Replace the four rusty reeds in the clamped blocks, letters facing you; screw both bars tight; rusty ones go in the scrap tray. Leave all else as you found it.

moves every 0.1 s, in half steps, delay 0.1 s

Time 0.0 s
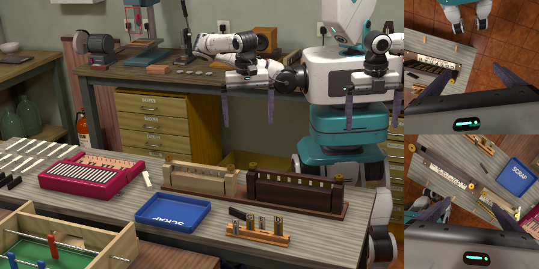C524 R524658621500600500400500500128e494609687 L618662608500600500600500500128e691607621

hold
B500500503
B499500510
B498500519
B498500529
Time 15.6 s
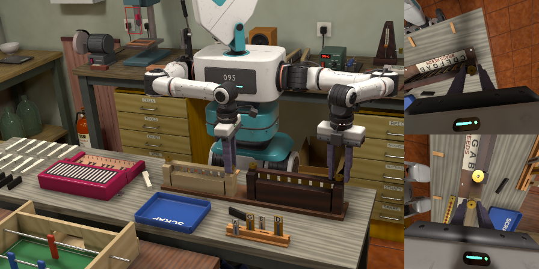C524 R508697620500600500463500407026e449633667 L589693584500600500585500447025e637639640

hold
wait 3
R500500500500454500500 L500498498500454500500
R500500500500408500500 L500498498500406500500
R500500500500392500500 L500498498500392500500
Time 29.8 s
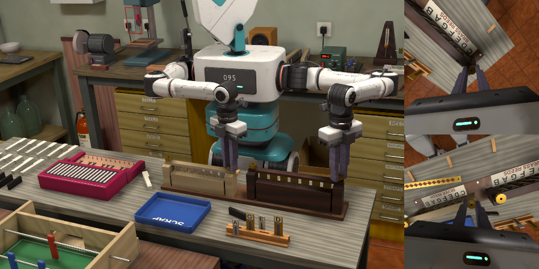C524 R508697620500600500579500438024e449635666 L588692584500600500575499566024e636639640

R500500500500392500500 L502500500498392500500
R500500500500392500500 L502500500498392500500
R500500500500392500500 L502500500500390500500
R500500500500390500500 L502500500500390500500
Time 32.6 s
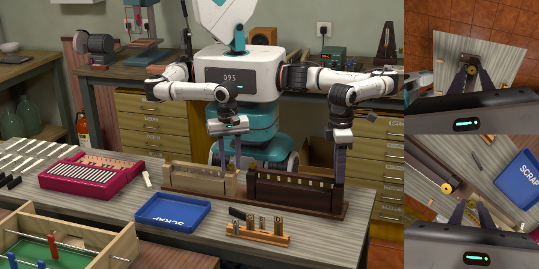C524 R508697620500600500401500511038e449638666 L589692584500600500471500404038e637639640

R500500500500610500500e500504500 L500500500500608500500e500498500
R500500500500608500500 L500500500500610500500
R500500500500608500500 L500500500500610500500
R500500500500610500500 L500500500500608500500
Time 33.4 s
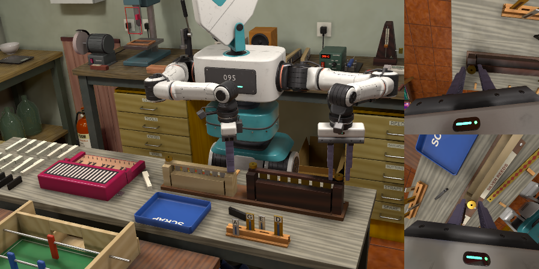C524 R508697620500600500521500598038e449637666 L589692584500600501408500538038e637638640

R500500500500610500500 L500500500500608500500
R500500500498608500500 L500500500500608500500
R500500500498608500500 L500500500500610500500
R500500500500610500500 L500500500500610500500
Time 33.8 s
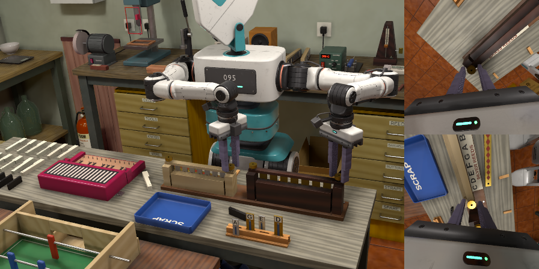C524 R508697620500600500586500550038e449636666 L588692584500600500466500594038e637639640

R500500500500610500500 L500500500500608500500e500494502
R500500500500608500500 L502500500500608498500
R500500500500608500500 L500500500500610498500
R500500500500608500500 L500500500500610500500
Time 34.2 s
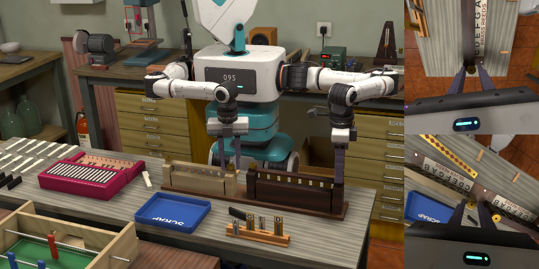C524 R508697620500600500595500470038e449635666 L589692584500600500547500588038e637639640

R500500500500610500500 L500500500502608500500
R500500500500610500500 L500500500502608500500
R500500500500608500500e500500500 L500500500500610500500
R500500500500608500462 L500500500500610500462
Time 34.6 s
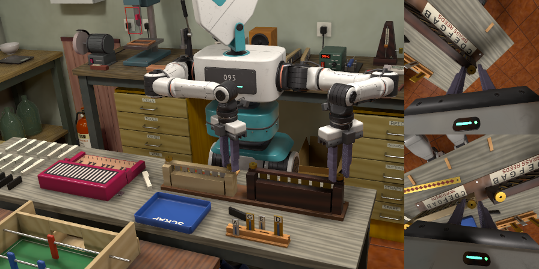C524 R508697620500600500541500409038e449634666 L588692584500600501597500525038e637639640

R500500500500610500500 L500500500500608500500e500494502
R500500500500602500500 L500500500500600500500
R500500500500562500500 L500500500500562500500
R500500500500522500500 L500500500500522500500
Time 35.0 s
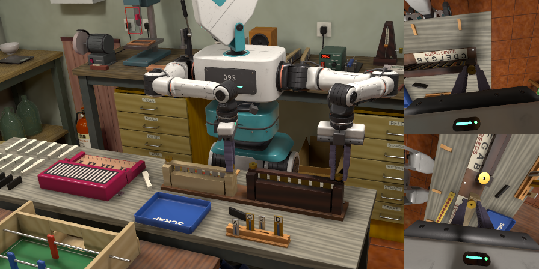C524 R508697620500600500467500406025e449633667 L589692584500600501587501451024e637639640

hold
hold
hold
hold
R500500500500452500500 L500500500500454500500
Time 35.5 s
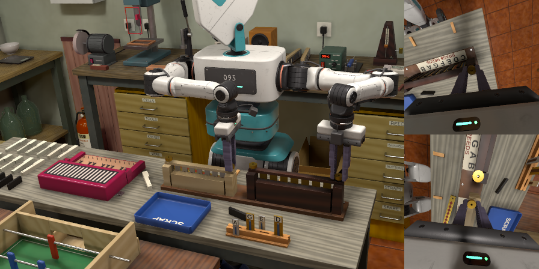C524 R508697620500600500463500407025e449633667 L589692584500600501585501447023e637639640

R500500500500406500500 L500500500500408500500
R500500500500392500500 L500500500500392500500
R500500500500392500500 L500500500500390500500
R500500500500392500500 L500500500500390500500
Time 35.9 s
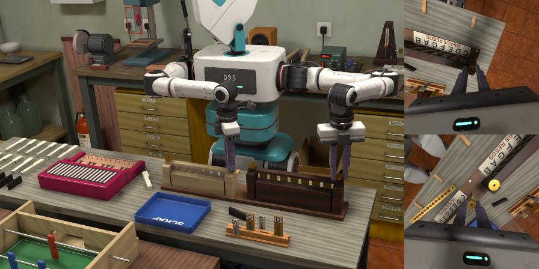C524 R508697620500600500538500407024e449634666 L588692584500600501598500521023e637639640

R500500500500390500500 L500500500500392500500e500494502
R500500500500390500500 L500500500500392500500
R500500500500392500500 L500500500500390500500
R500500500500392500500 L502500500500390500500
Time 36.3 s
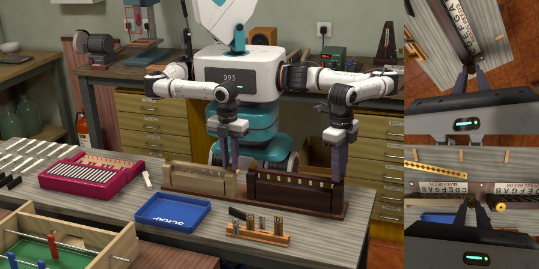C524 R508697620500600500594500466024e449636666 L588692584500600500550500586023e637639640

R500500500500390500500 L502500500500392500500
R500500500500390500500 L502500500500390500500
R500500500500390500500 L500500502500390500500
R498500500500392500500 L500500502500390500500e500494502
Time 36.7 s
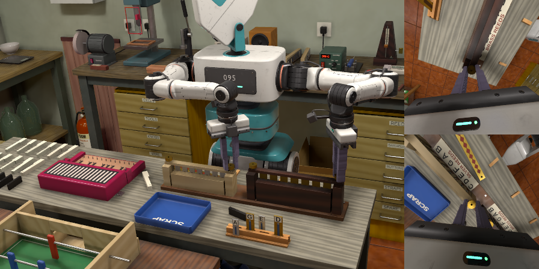C524 R508697620500600500588500547024e449636666 L588692584500600500470500595023e637639640

R498500500500392500500 L500500502500392500500
R498500500500390500500 L500500502500392500500
R498500500500390500500 L500500502500390500500
R498500500500392500500 L500500502500390500500
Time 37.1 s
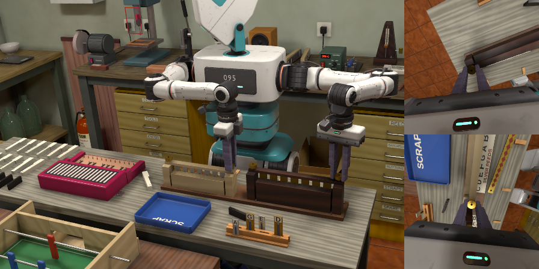C524 R508696620500600500524500597024e449637666 L588692584500600500409500541023e637639640

R498500500500392500500 L500500502500392500500
R498500500500390500500 L500500502500392500500e500494502
R498500500500390500500 L500498502500390500500
R498500500500392500500 L500498502500390500500
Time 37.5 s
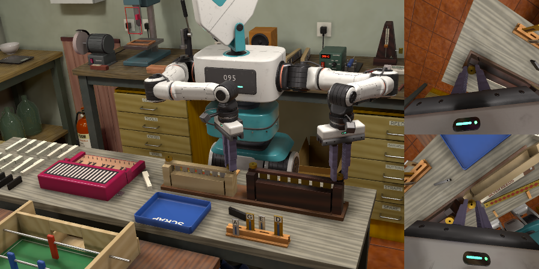C524 R508696620500600500445500583024e449638666 L589692584500600500408500460023e637638640

R498498500500392500500 L500498502500392500500
R498498499500390500500 L500496502500392500500
R500498498500390500500 L500496502500390500500
R500496498500392500500 L500496502500390500500
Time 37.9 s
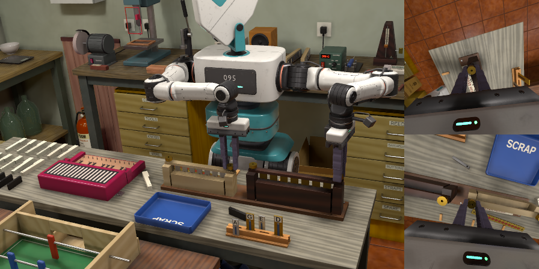C524 R508696620500600500401500515024e449638666 L589692584500600501468501405023e637639640

R500496498500392500500 L500494502500390500500e500492502
R500496498500390500500 L500494500500392500500
R500494500500398498500 L500494500500400500500
R500494500500438498500 L500494500498436500500
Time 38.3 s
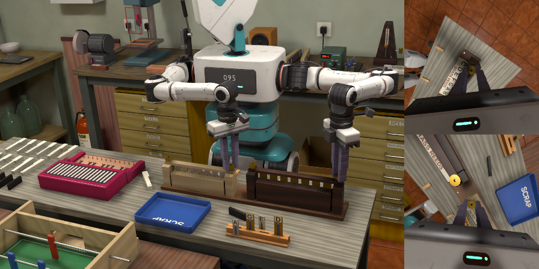C524 R508696620500600500421500438024e449639666 L589692584500600501546501411023e637638640

R500494500500478500500
hold
hold
R500494500500502500514 L500494500500500500514
hold
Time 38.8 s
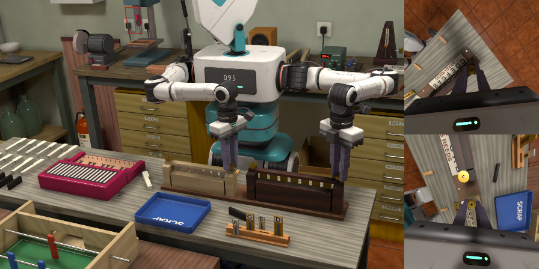C524 R508696620500600500428500431024e449639666 L589692584500600501554501416023e637638640

hold
hold
R500498500500500500500
hold
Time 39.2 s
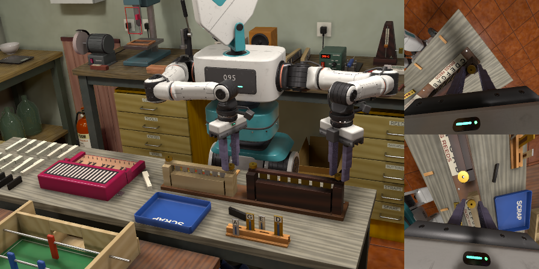C524 R508695620500600500427500432038e449638666 L589691584500600500555500416037e637638640

R500502500500506500500 L500502502500506500500
R500502502500542500500 L500502502500542500500
R500502502500582500500 L500502500500582500500
R500502500500598500500 L500502500500598498500
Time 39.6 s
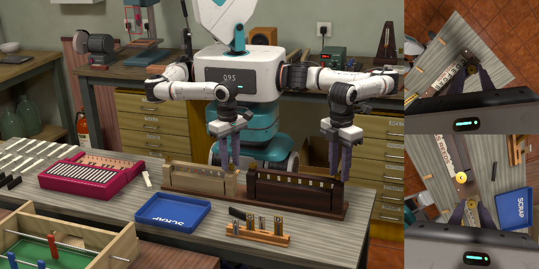C524 R508696620500600500414500450038e449638666 L589691584500600500534500406037e637638640

R500502500500600500500 L500502500500600498500
R500502500500600500500 L500502500500600500500e500494502
R500502500500600500500 L500500500500602500500
R500502500500602500500 L500500500500602500500
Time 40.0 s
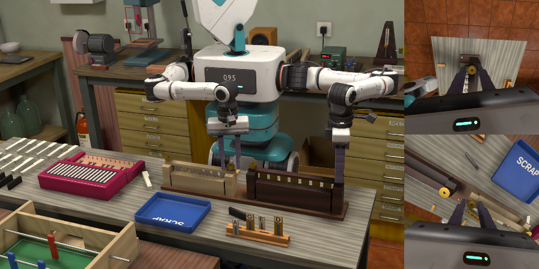C524 R508696620500600500403500523038e449638666 L589692584500600500460500408037e637638640

R500500500500602498500 L500502500500600500500
R500500500500600498500e500506498 L500500500500600500500
R500500500500600500500 L500500500500600500500
R500500502500600500500 L500500498500600500500
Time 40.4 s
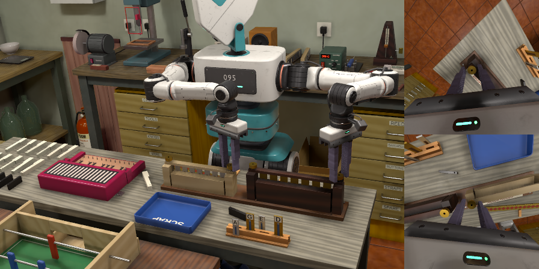C524 R508696620500600500447500585038e449638666 L589692584500600500407500463037e637638640

R500500500500602500500 L500500500500602500500
R500500500500602500500 L500500500500602500500
R500500500500600500500 L500500500500600500500
R500500500500600500500 L500500500500600500500
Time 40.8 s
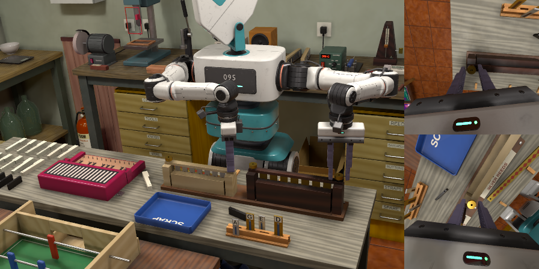C524 R508696620500600500521500598038e449638666 L589692584500600500408500538037e637639640

R500500500500602500462 L500500500500602500462
R500500500500602500500 L500500500500600500500e500496502
R500500500500594500500 L500500500500592500500
R500500500500558500500 L500498500500558500500
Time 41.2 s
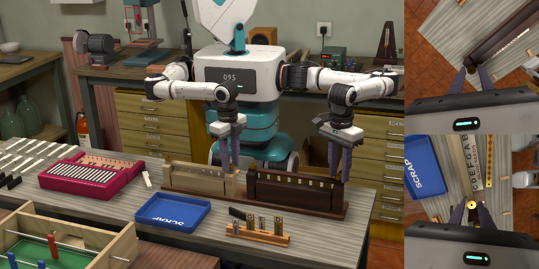C524 R508696620500600500583500555038e449637666 L589692584500600500459500591037e637639640

L500500500500520500500
L500500500500504500500
hold
hold
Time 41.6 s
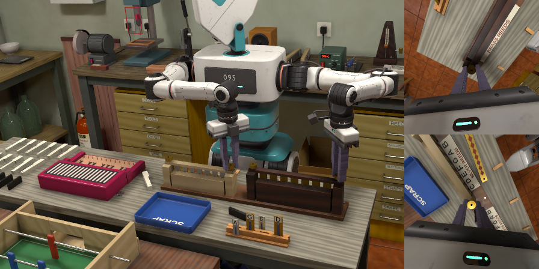C524 R508696620500600500591500541025e449637666 L589692584500600500476500597025e637639640

hold
R500500500500458500500 L500500500500456500500
R500500500500414500500 L500500500500414500500
R500500500500400498500 L500500500500400500500
R500500500500400498500 L500500500500400500500
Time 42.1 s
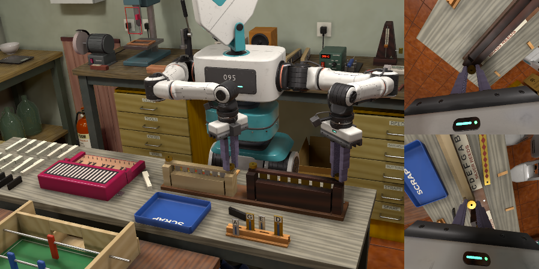C524 R508696620500600500567500574025e449637666 L589692584500600500439500579025e637639640

R500500500500400500500 L500500500500400500500e500494502
R500500500500400500500 L500500500500398500500
R500500500500398500500 L500500500500398500500
R500500500500398500500 L500500500500400500500
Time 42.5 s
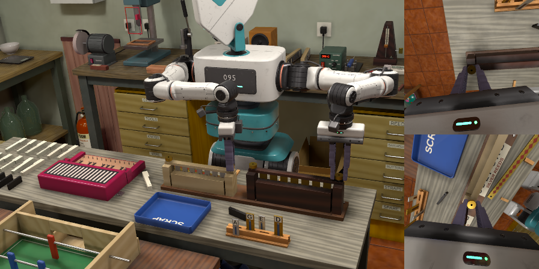C524 R508696620500600500497500600025e449638666 L589692584500600500401500514025e637638640

R500500500500400500500 L500500500500400500500
R500500500500400500500 L500500500500400500500
R500498500500398500500 L500498500500398500500
R500498500500398500500 L500498500500398500500e500494502
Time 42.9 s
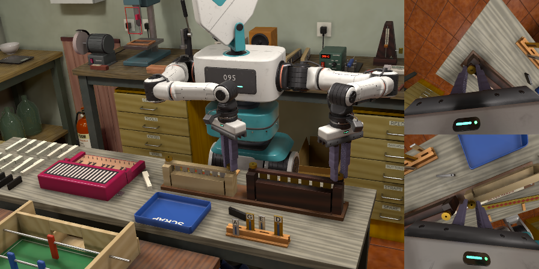C524 R508696620500600500428500569025e449638666 L589692584500600501419501441025e636639640

R500498500500400500500 L500498500498400500500
R500496500500400500500 L500496500498400500500
R500496500500400500500 L500496500500398500500
R500496500500398500500 L500496500500398500500
